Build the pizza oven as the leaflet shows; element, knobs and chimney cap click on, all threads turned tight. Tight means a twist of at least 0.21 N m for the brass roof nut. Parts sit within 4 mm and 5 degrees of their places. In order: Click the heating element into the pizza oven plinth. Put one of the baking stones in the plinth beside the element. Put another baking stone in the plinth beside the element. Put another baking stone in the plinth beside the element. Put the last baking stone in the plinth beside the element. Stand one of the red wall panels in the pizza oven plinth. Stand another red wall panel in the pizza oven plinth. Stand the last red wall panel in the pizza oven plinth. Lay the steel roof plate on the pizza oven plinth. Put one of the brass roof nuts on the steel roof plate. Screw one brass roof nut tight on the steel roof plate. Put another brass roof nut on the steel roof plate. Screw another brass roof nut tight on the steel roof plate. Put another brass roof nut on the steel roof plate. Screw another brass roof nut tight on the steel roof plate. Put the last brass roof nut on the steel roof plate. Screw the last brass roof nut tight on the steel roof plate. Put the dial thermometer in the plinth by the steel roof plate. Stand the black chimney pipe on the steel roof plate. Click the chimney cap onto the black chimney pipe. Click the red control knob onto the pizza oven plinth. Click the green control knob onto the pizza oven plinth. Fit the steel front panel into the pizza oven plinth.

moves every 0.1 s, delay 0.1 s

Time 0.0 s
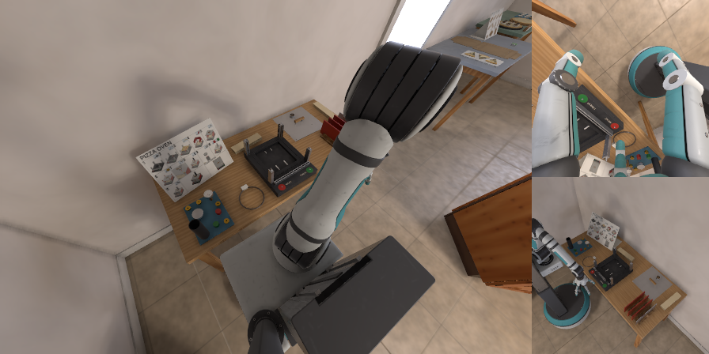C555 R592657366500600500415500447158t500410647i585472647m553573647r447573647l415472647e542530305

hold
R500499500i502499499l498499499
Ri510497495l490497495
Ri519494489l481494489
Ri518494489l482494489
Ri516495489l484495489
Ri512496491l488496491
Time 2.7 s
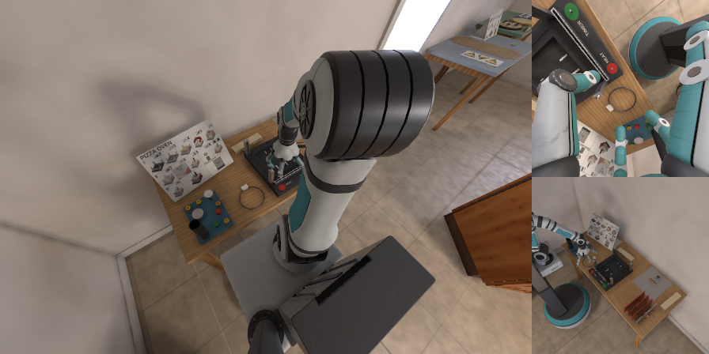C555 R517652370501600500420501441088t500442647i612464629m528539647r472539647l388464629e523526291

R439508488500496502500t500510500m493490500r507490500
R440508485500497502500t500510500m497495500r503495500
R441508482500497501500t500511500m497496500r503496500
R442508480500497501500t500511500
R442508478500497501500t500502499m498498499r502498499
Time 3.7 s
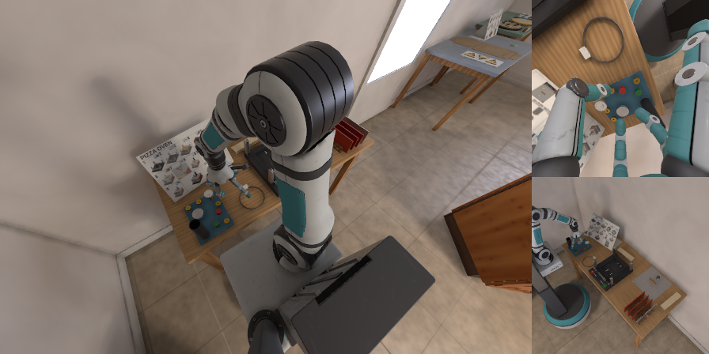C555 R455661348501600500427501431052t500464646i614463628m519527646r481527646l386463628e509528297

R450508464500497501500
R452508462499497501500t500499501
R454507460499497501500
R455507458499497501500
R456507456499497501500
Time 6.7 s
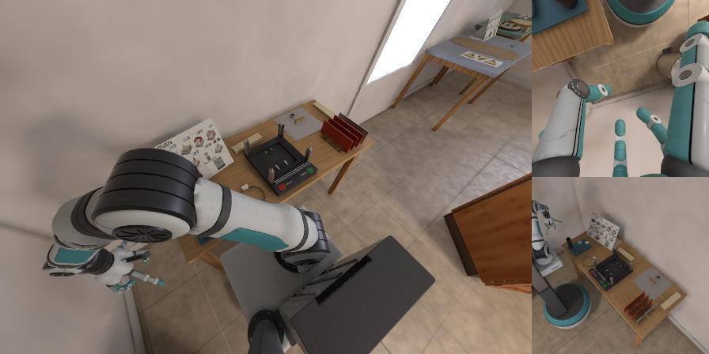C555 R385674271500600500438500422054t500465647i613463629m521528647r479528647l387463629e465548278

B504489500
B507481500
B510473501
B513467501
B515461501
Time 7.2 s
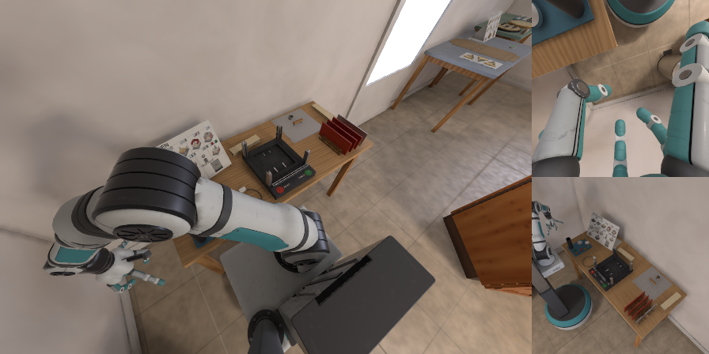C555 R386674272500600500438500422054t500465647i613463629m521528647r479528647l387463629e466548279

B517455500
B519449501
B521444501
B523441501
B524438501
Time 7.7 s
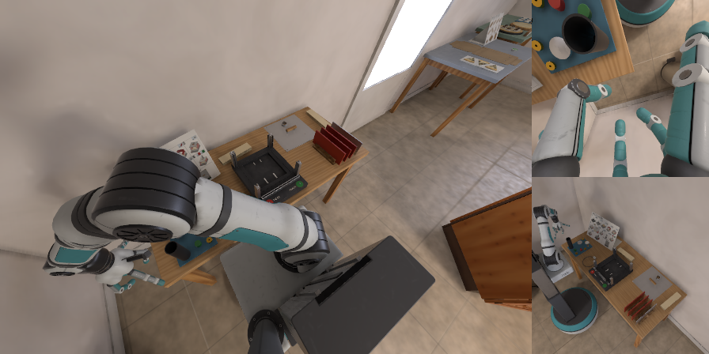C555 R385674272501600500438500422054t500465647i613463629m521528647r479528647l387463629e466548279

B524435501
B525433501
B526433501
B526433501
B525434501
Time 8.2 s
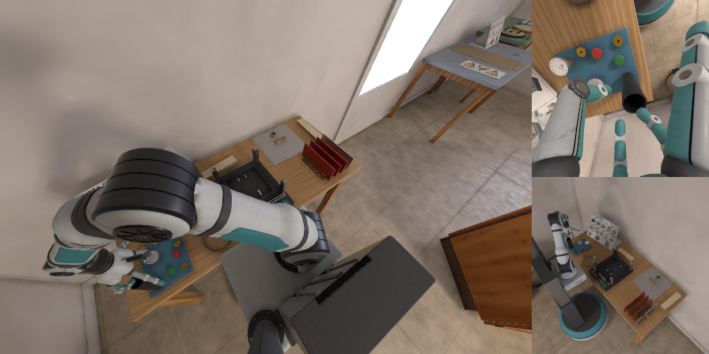C555 R385674271500600500438500422054t500465647i613463629m521528647r479528647l387463629e465548278

B524436501
B523438501
B522441501
B521446501
B519451501
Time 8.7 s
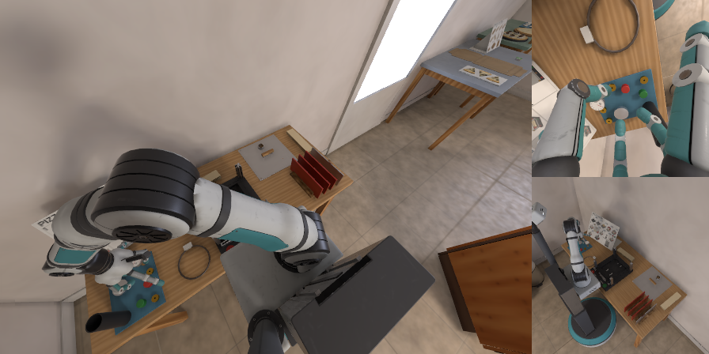C555 R385674271500600500438500422054t500465647i613463629m521528647r479528647l387463629e465548278

B517456501
B514462501
B512469501
B509476500
B506483500
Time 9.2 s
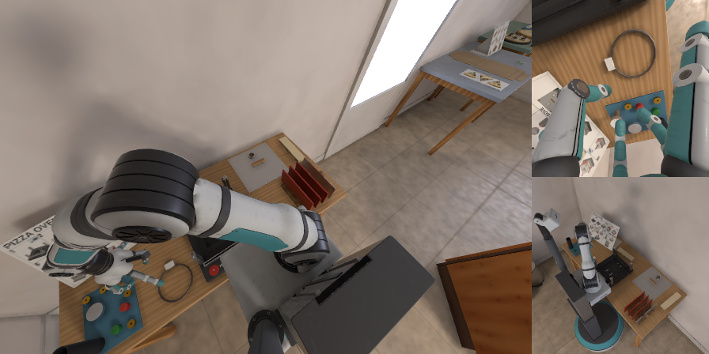C555 R385674271500600500438500422054t500465647i613463629m521528647r479528647l387463629e465548277

B504490500
hold
hold
hold
hold
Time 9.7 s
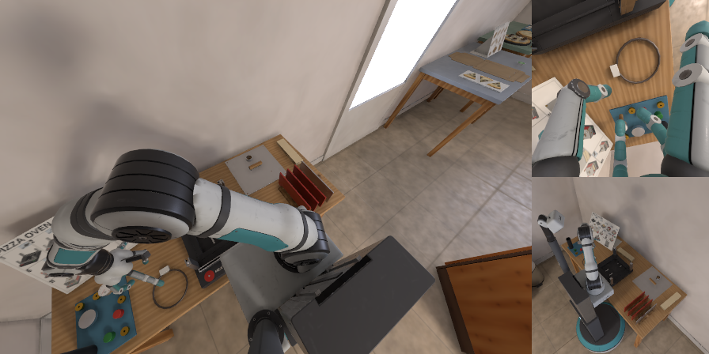C555 R385674271501600500438500422054t500465647i613463629m521528647r479528647l387463629e465548278

hold
hold
hold
hold
R502505501
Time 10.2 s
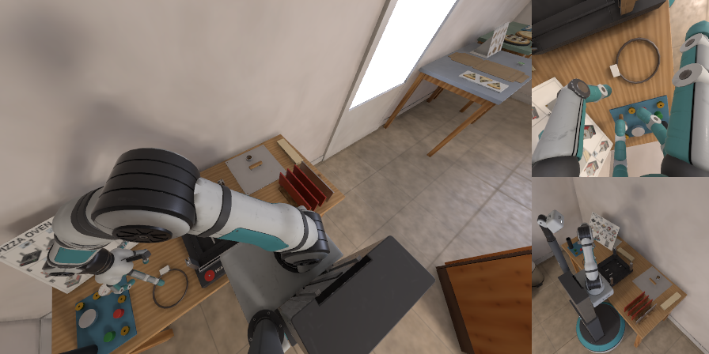C555 R385674271500600500438500422054t500465647i613463629m521528647r479528647l387463629e465548278

R503512502
R504525504
R504536506500501501500
R506544508
R506544508500501500500
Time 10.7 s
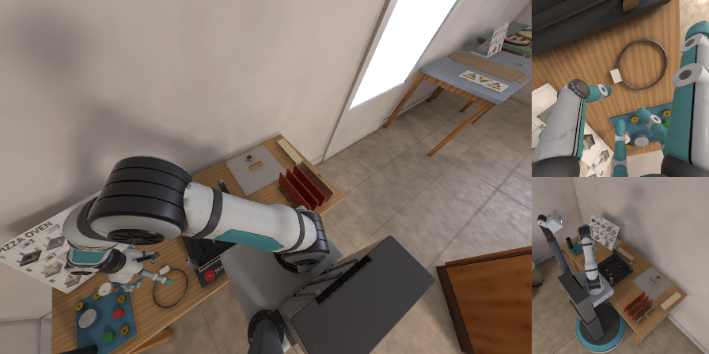C555 R386687273500600500437500422054t500465647i613463629m521528647r479528647l387463629e461552278

R505536506
R503524504
R502511502
R502503500
hold
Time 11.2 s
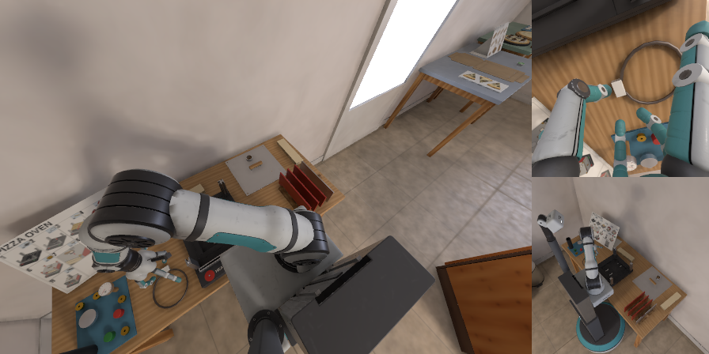C555 R388701276501600500437500423054t500465647i613463629m521528647r479528647l387463629e454560279

hold
R501499500
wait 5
R502504499
R502511498500500501500
R502521498
R502529499
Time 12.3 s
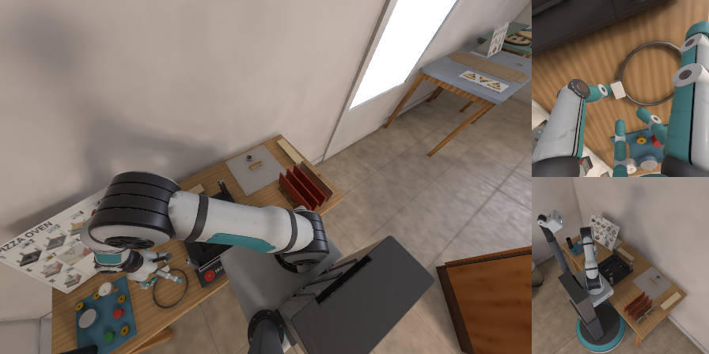C555 R388703275500600500437500423054t500465647i613463629m521528647r479528647l387463629e453562279

R501530500
R501526500t500502500m499499500r501499500
R501518500t500506500m497496500r503496500
R502511500t500509500m495493500r505493500
R502505500t500511500m493491500r507491500
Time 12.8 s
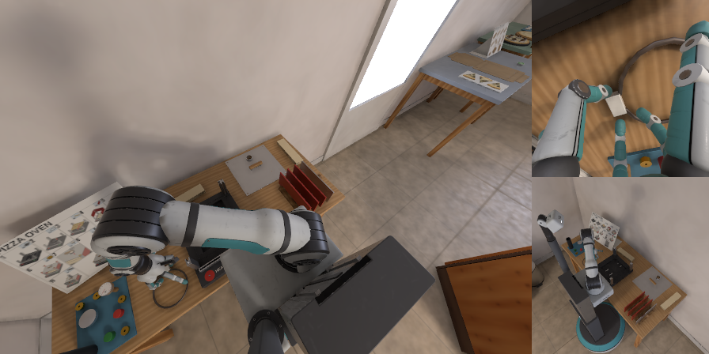C555 R388718275500600500437500423051t500467647i613463629m520527647r480527647l387463629e447571278

Rt500505500m497496500r503496500
Rt500500499m497496500r500500499
Rt500509496m497496498r504493497
Rt500521489i497501503m490487492r511484491l503501503
Rt500531481i494502505m485480485r517475484l506502505
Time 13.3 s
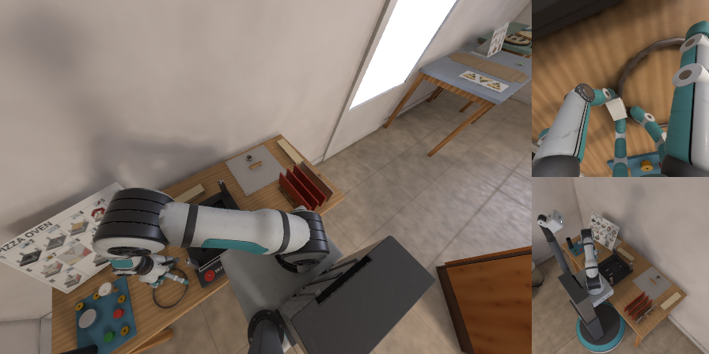C555 R388719275500600500437500423037t500474647i613463629m514519647r483524647l387463629e446572278

R501498500t500532478i493502506m486480484r519471480l507502506
R501492500t500530479i494502505m489487489r518469479l506502505
R501484500t500525485i494502505m492493494r515472483l506502505
R501471500t500519489i494502505m494498497r512475486l506502505
R501459500t500520488i494502504m493497497r513473485l506502504
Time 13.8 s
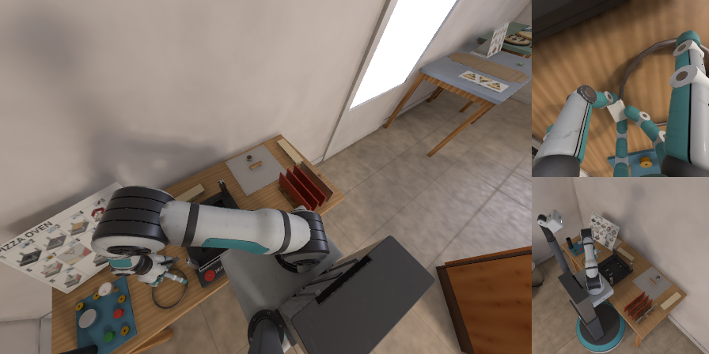C555 R388716275500600500437500423027t500479645i605466636m509510641r485525647l395466636e448570279

R501449501t500523486m491496495r515470482
R501446503t500525484m490494494r516468480
R502446511t500526483i496501502m490494493r517468478l504501502
R502450522t500525484i495502503m490495494r518468479l505502503
R504459534i494502503l506502503
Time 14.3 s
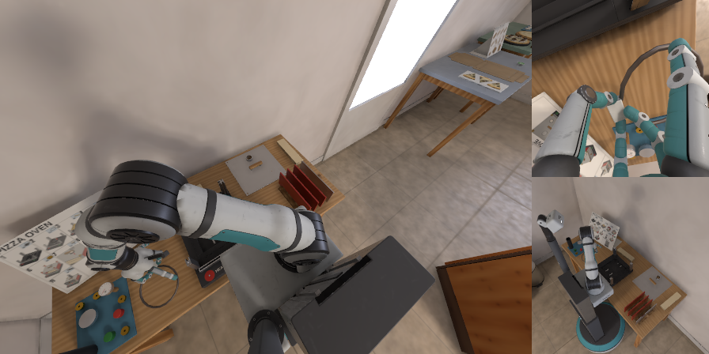C555 R388691277499600500437500423027t500479645i598468641m508510641r483525648l402468641e459554280

R506470544t500524485m491496495r518469479
R511478551i496501502l504501502
R516482555t500523486i496501502m491497496l504501502
R521485554m491498496
R525489551
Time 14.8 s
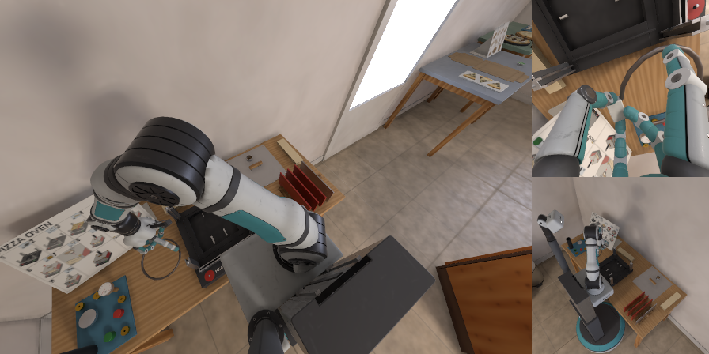C555 R393675301499600500437499423027t500479645i591470644m507510641r482525648l409470644e469545291

R529495548m492499496r517471480
R533501545t500522487r518471481
R537509541m493500497r519470480
R541515538501499500500t499521488r520469479
R543519535
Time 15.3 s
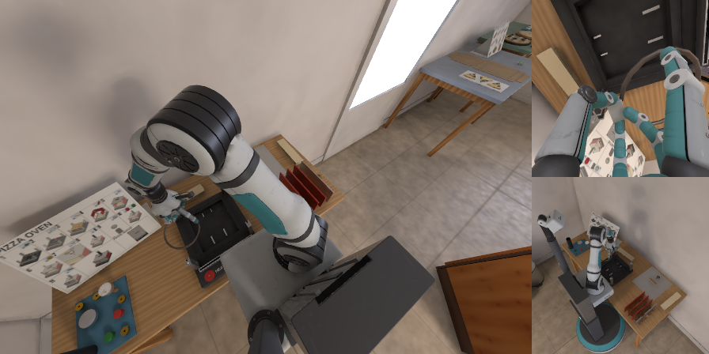C555 R409675326499600500437499423027t500480645i589471645m507511641r481525648l411471645e478541301

R542522530
R532529520t499520488m494500498r519472481
R521534511t499520488m494501498r518473482
R510531504t499519489m494502499
R504523501t499518489r518472481
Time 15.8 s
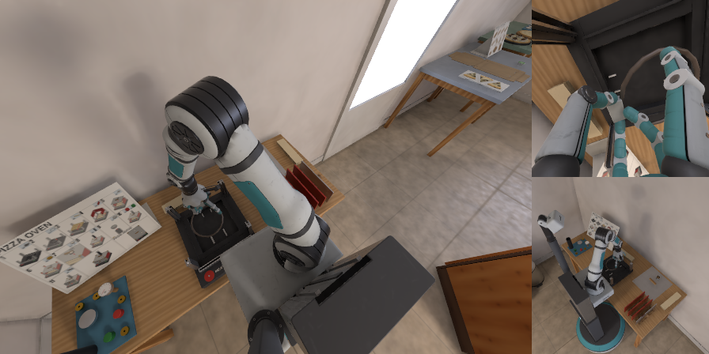C555 R426690340499600500438500422028t500479645i589471645m507511642r481525648l411471645e478544310

R501512500t499518490m495502499r519471480
R501504499
hold
hold
Rt499518490m496503500r518472481
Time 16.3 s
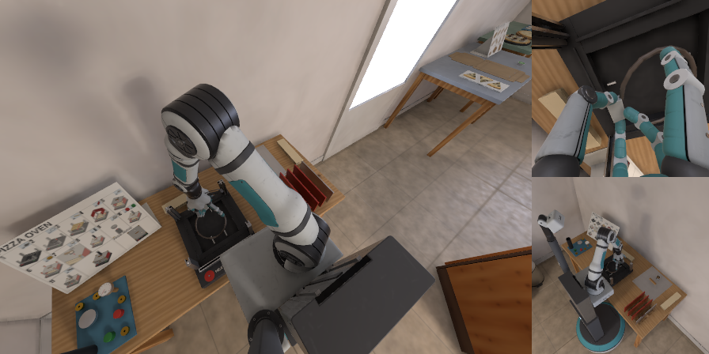C555 R427697340499600501438500422028t500479645i589471645m506512642r482525648l411471645e474547312

hold
Rt499517490r519472480
R501499500499500500500
Rt499517490m497502500
Rt499518490r519470479
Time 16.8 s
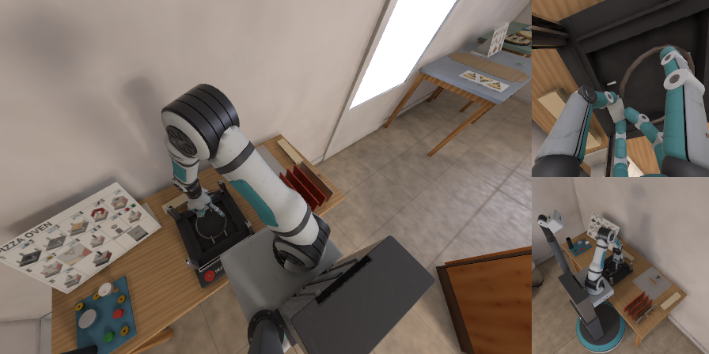C555 R427697340500600500437500422029t500479645i589471645m506513642r483525647l411471645e474547312

Rt499518490m497501499r520470478
Rt499518489r519470478
Rt499518490m497501500r519471480
Rt499519489r519469478
R501504500500499500500t499520488m496500499r521467475
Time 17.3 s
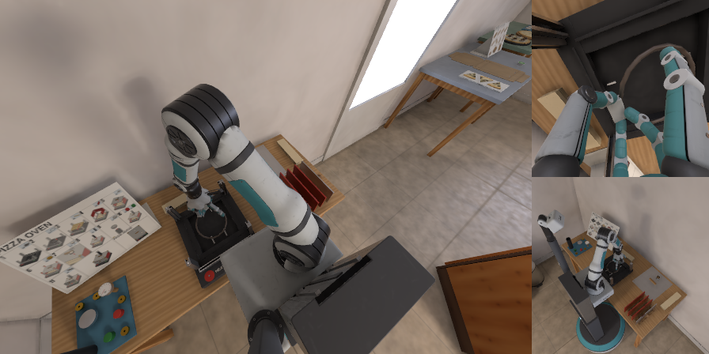C555 R427697340500600500437500422029t500479646i589471645m507513642r483525647l411471645e474547313

R500512500500497500500t499520488r519469477
R499521500500497500500t499520489m497501500r518471480
R500525500500498500500t498519489r518470479
R501523499t498519489m497502500r518469478
R501517499t498519489m498502500
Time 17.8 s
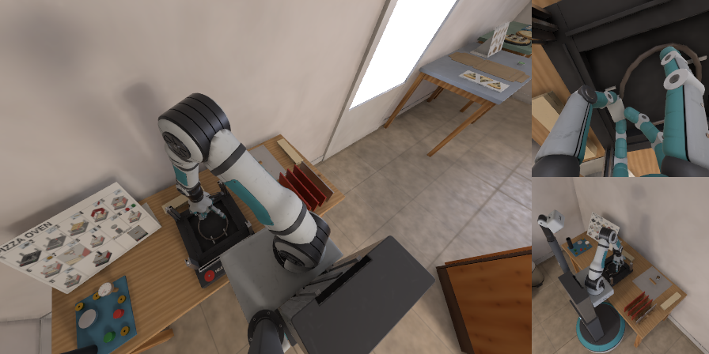C555 R427706340500600500441500420029t500478646i589471645m507513642r483525647l411471645e469553315

R501509500t498517491m500505502r518471479
R502503500t499513493m501507503r516473482
R502499500501500500500t499514493m500506503r517472481
Rt499515492m499503501r517473482
Rt499519490m497496498r517472481
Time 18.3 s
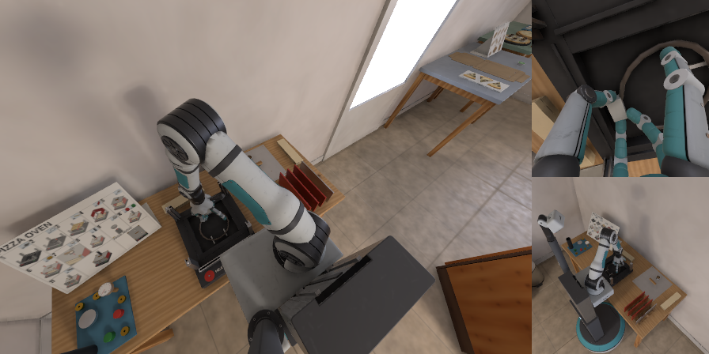C555 R427710340500600500440500420032t500477646i589471645m508518644r484524646l411471645e466557317

Rt499520489
Rt499521488m496495497r517471480
Rt499521488
Rt499521488
Rt499521488
Rt499521488m497496497r516471480
Rt499521488
Rt499521488m497496498
Rt499522488
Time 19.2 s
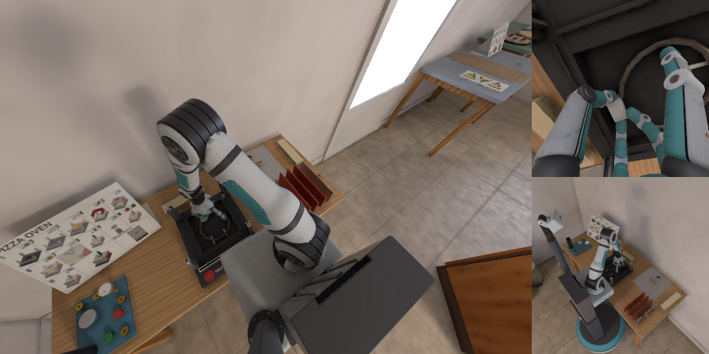C555 R427710340500600500441500420031t500476647i589471645m509516644r485524646l411471645e466556317

R500500500500502500500t499522487m497496498
R498500500500504500500t499522487
R499502500t499522488r515470481
R500504499t499522488
R501503499t499521488m497497498r514470481
Rt499523487m497497498
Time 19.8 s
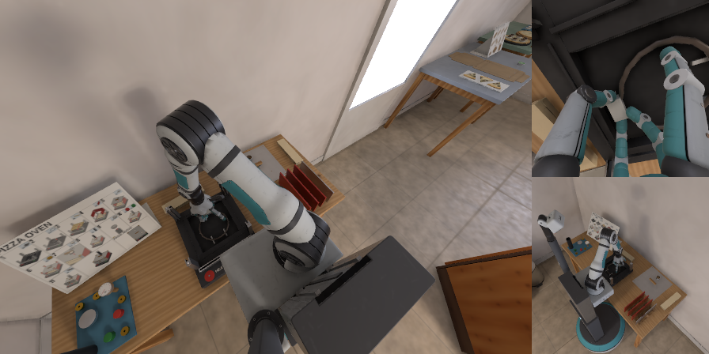C555 R426711340500600500438500422030t500476647i589471645m509515644r486523646l411471645e465558317

Rt499525485m496496497r514470480
Rt499525485
Rt499519490m497497498r512478487
R501500500t500507497m499499500r504491497
Rt500499500m500501500r500500501
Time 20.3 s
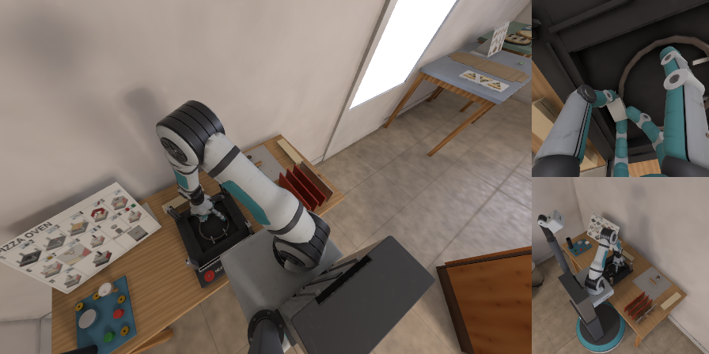C555 R425711340500600500438500422030t500476647i589471645m509514643r486523645l411471645e465558317

Rm500501500r499500500
R502500500m500502500r499501500
Rt500500499m501502500
Rt500498499m502504500r498502499
R501499499t500492500i508498496m507510502r495505500l492498496
Rt500492500i513496492m507510502r493505500l487496492
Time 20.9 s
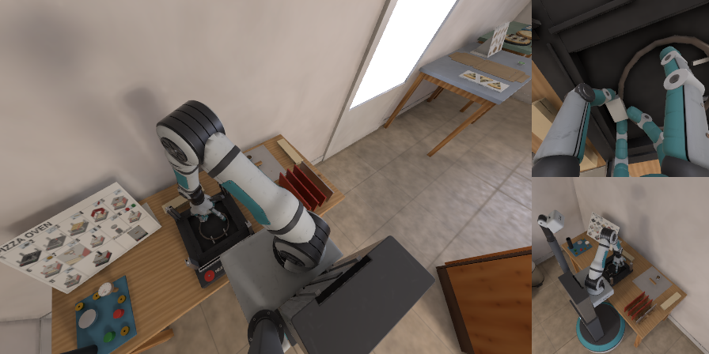C555 R426712340500600500438500422035t500473647i589471645m511516643r484526646l411471645e465558317

Rt500495500i515495491m506508503r495503501l485495491
Rt500499500i513496491m504504502r498500501l487496491
Rt500505500i513496490m500498501r502497500l487496490
Rt500509500m498496500r504494500
Rt500511500r506492500
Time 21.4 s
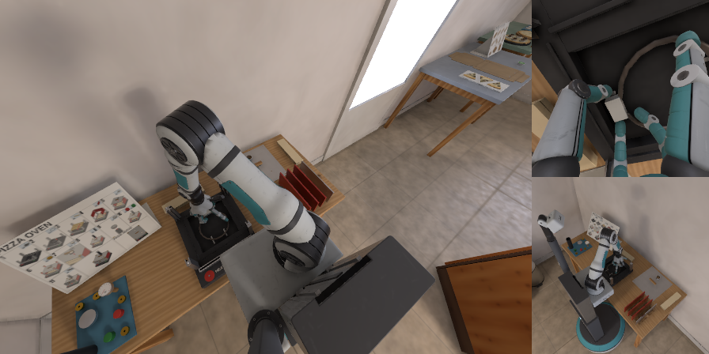C555 R426711340500600500438500422051t500467647i607465634m518526647r479529647l393465634e465558317

Rt500506500m497496500r507491500
Rt500500499m497497500r501498500
Rt500499499m497497500r499500499
Rt500507498m499499499r503495498
Rt500513495i498501502m497495497r506491496l502501502
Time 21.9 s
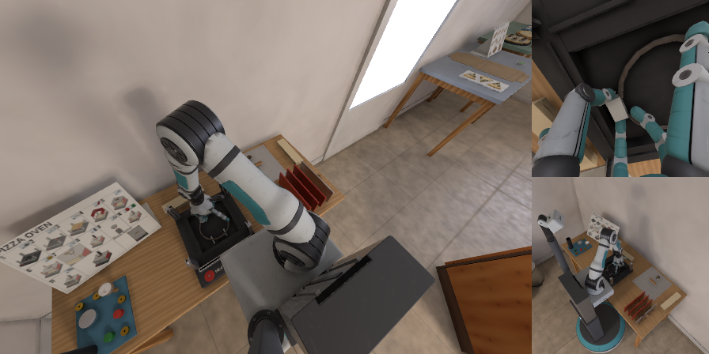C555 R426711340500600500438500422039t500473647i612464630m515520646r483524648l388464630e465558317

Rt500517493i495502505m494492495r510487494l505502505
Rt500516492i493502506m494492495r510485493l507502506
Rt500514493i493502506r509483492l507502506
Ri494502505r508482492l506502505
Ri494502505l506502505
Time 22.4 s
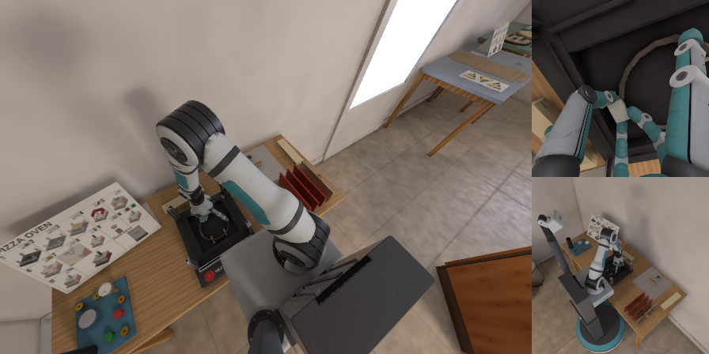C555 R426711340500600500438500422031t500478646i607466635m511515643r484526647l393466635e465558317

Rm497497498
hold
R502499501500502500500
R503499502500505500500
R503499501500505500500
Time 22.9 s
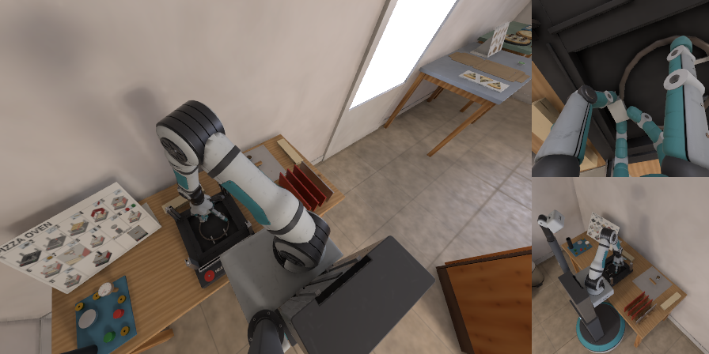C555 R426711340500600500437500422031t500478646i601467639m511515643r484526647l399467639e465558317

R503499501i499500501m496497498r508481492l501500501
R502499500500501500500
hold
hold
hold
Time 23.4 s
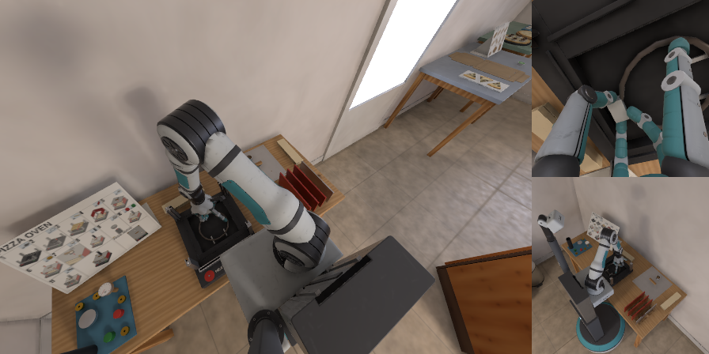C555 R426711341500600500433500426031t500478646i599468640m510515643r484526647l401468640e466557317

Rt500510495m497498498r506486494
Rt500503498i501500500m499499499r502495498l499500500
Rt500499500m501500500r500501500
Rm501501500
Rr500501500
Rt500499500i499500501m501502500r499501500l501500501
Rt500497500i500499500m502503500r498502500l500499500
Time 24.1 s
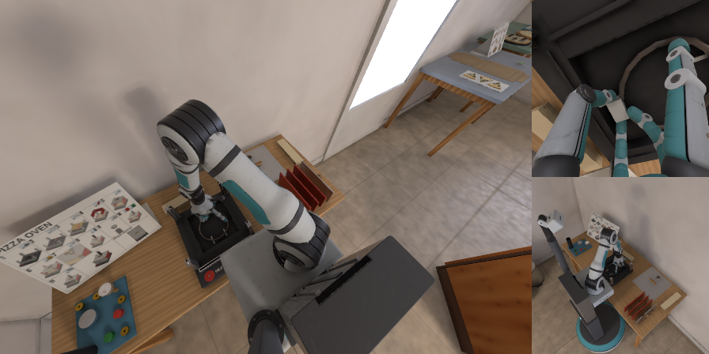C555 R426711341500600500433500426034t500476646i599468641m511516643r483527648l401468641e466557317

Rt500491499i504498497m505507501r495505499l496498497
Rt500492500i507498495m506508502r495504499l493498495
Ri509498493m505507502r497502499l491498493
Ri506498495m504505502r500498500l494498495
Ri504499497r502497500l496499497
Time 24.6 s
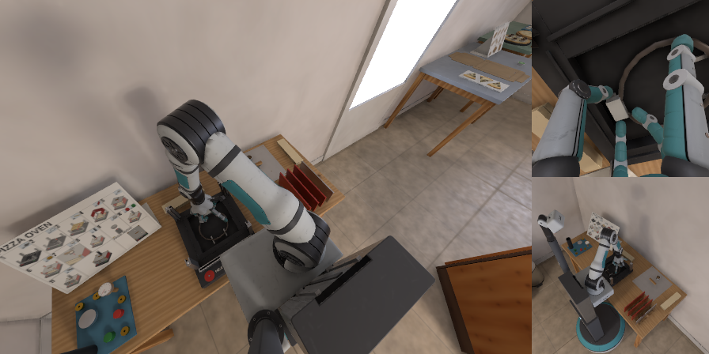C555 R426711341500600500433500426050t500467646i603466637m517523645r478531647l397466637e466557317

Ri504499497m502502501r502496500l496499497
hold
Ri504499496l496499496
Ri504498496l496498496
R501496500
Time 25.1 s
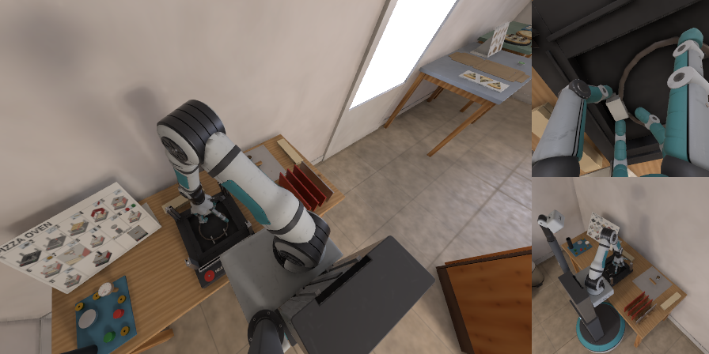C555 R426711341500600500433500426051t500467646i608465634m519526646r480527647l392465634e466557317

R501493500i503499498l497499498
R502489500
R501488500t500501500i505499496m499499500r501499500l495499496
R499492500t500505500m497497500r503496500
R498497500t500508500i503499497m495494500r505493500l497499497
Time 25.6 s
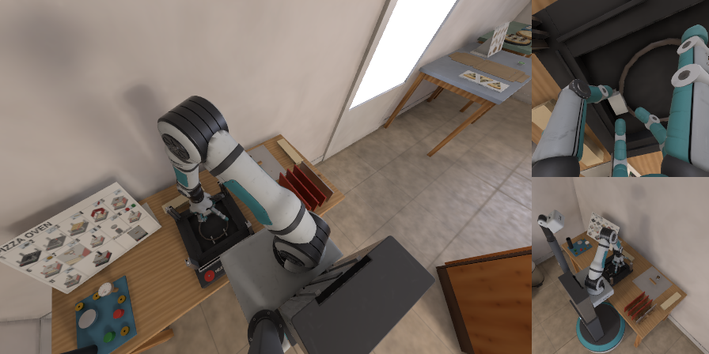C555 R426707341500600500433500426049t500467646i611464631m519526646r481527647l389464631e467555316

R498499501t500510500m494492500r506491500
R499500501t500511500m493491500r507490500
R499500500t500511500m493490500r507490500
R499500500t500504499m498497499r502497499
Rt500514492i499500500m492489493r509489492l500499500
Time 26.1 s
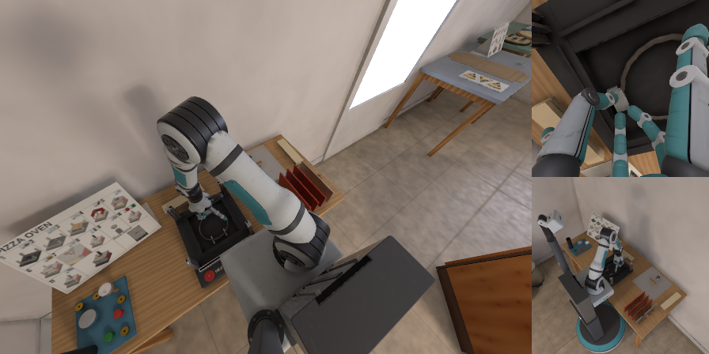C555 R425707341500600500433500426020t500483647i611464631m511515647r489515647l389464631e467555316

R501500500t500502500i502499498m499498500r502498500l498499498
Rt500501502m499498502r501498502
Rt500497504r499501503
R501500500t500508496i502499498m495494496r505494496l500501500
R501501500t500521487i498501502m488484488r512484488l503501503
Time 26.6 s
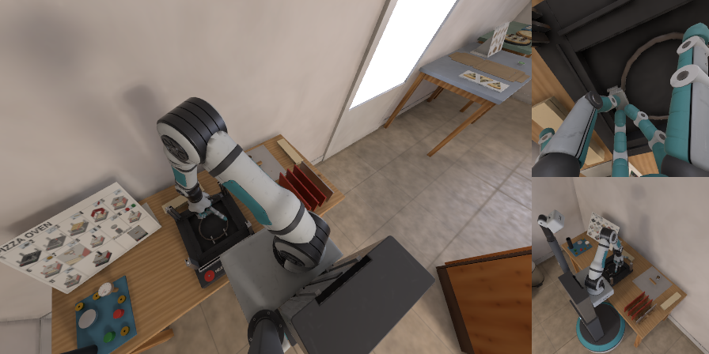C555 R425708341500600500433500426012t500486646i611464631m509511647r492511647l388463630e467556316

R502505500t500499501i502500498m500500501r500501500l499500499
R502509499r498505503l497499497
R501513499m501505503
R501516500i503499497
R501516500t500494503m501506503r499505503
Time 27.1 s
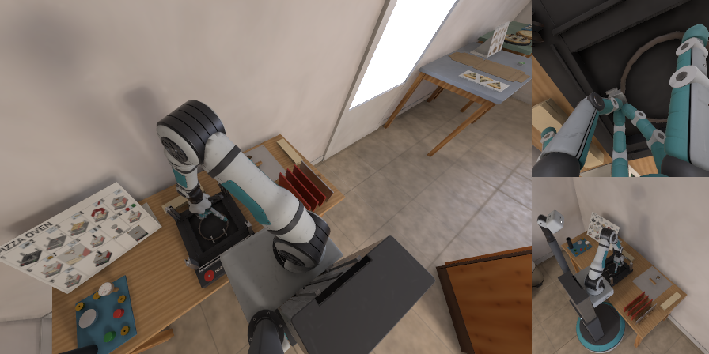C555 R424710342500600500433500426003t500491644i611464631m507506644r493507644l389464631e465557318

R501516500m501507504r499506504
Rt500493504m501508504r498507504
Rt500489505m503511505r496510505
R502510500t500484505m506516505r494514505
R502503500t500482506m507517506r493516506
R502496500t500481506m507519506r492518506
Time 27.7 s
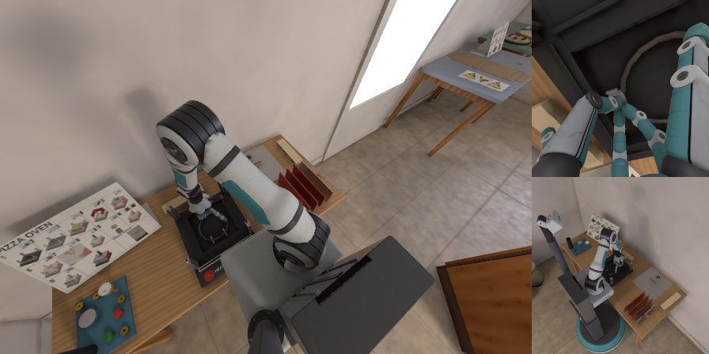C555 R424710342500600500433500426006t500489643i612464630m508508644r493508644l389464631e465558317

R502492500t500484505m507516505r492515505
R502493500t500490503r494510503
Rt500505499m500497499r499499500
Rt500510498m497491498r503493498
Rt500510497r504491497
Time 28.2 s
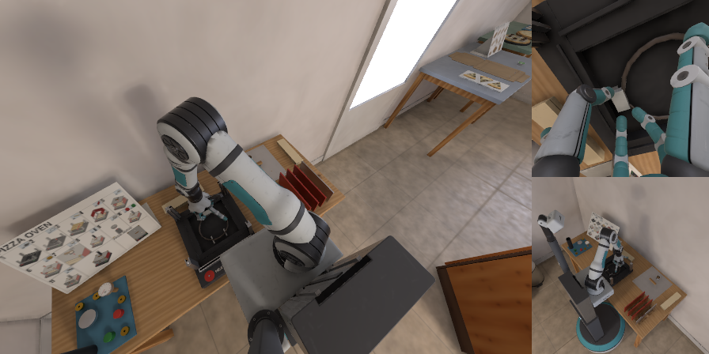C555 R425708341500600500433500426039t500474649i612464630m514523649r485523649l389464631e467556316

R501498499m497494498
R501493499m499497499
R502485500t500499500m501500500r499500500
R506474503t500495500m503504500r497504500
R512464506t500491500m505507500r495507500
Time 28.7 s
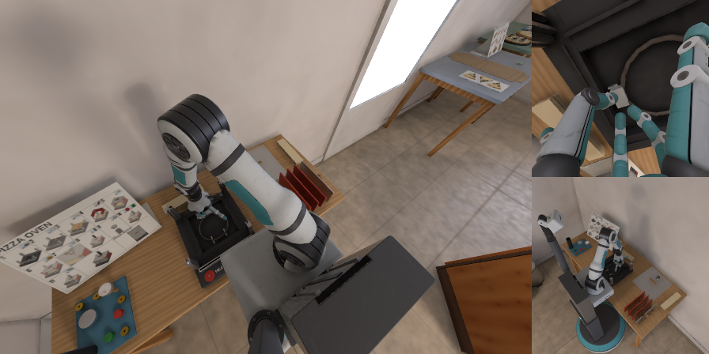C555 R425703341500600500433500426024t500480647i612464630m512516647r488516647l389464631e469553315

R522459511500501500500t500489500m506509500r494509500
R530459516t500489500m507509500r493509500
R538466522500502500500t500489500m507510500r493510500
R544473527500502500500t500489500m507510500r493510500
R547476530500502500500t500489500m507510500r493510500
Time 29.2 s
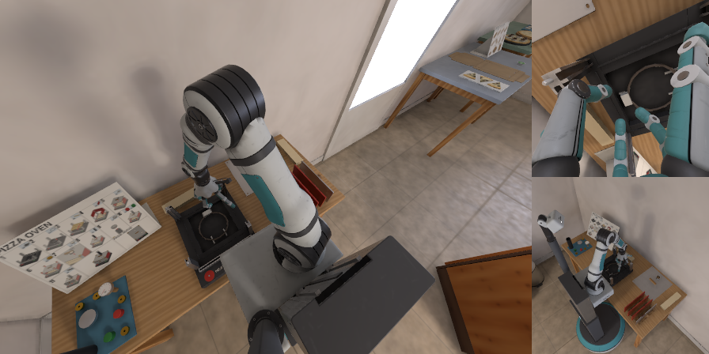C555 R439684350500600500432500427054t500464647i612464630m520528647r479528647l389464631e485540312

R548478531500502500500t500491500m506507500
R547485531500503499500t500495500
R547492533500503499500m502502500r498502500
R547499536500503499500r499501500
R548503538500503499500
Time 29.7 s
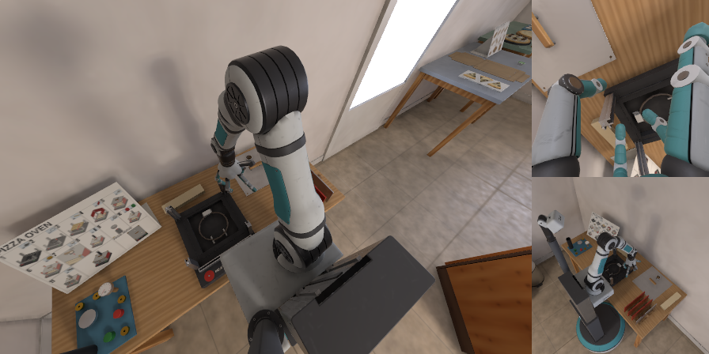C555 R464676367499600500428499430075t500454647i612464630m527537647r473537647l389464631e501534314

R548507539501503499500
R548508540501504500500
R547508542500504500500
R546508543500504499500
R544508544501504499500
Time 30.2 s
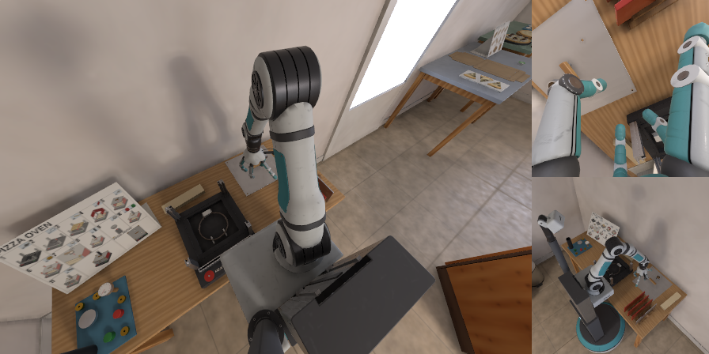C555 R489680389499600499424499435076t500454647i612464630m527537647r473537647l388464630e509538325

R543507545501503500500
R542507545501503500500
R541508546501503499500
R539508547501504499500
R538507548
